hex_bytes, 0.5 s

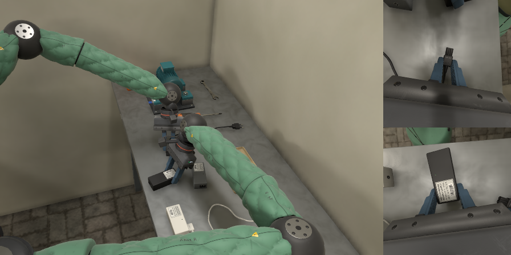R -41 843 746, -34 92 -20, -50 0 87, 45. L -60 847 892, 0 90 -43, -100 0 1, 18. Camera 1712, 2 64 77, 100 -4 0

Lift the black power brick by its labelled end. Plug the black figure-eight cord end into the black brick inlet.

84980168B7D880985BB7D8707F06B78228067A4FFF
